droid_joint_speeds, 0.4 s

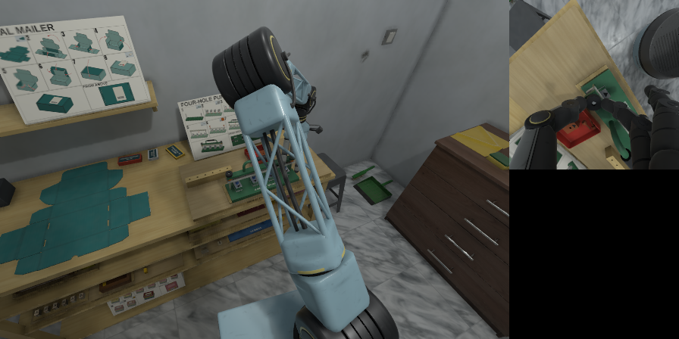R joints -17 44 -47 98 38 55 165, 726 -182 952, 0 0 -100, -87 49 -1, 24, tips 0 -25 176, 30 95 176, 0 22 178, -30 94 177. Torso joints 481. Camera 18 183 1635, 68 -18 -71, -25 -97 0

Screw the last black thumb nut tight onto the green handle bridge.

[0.00, 0.00, 0.00, 0.00, 0.00, 0.00, 0.00, 0.80, 0.000, -0.010, 0.000, 0.000, 0.000, 0.000, 0.000, 0.010, 0.001, 0.000, 0.000, 0.000, 0.000]
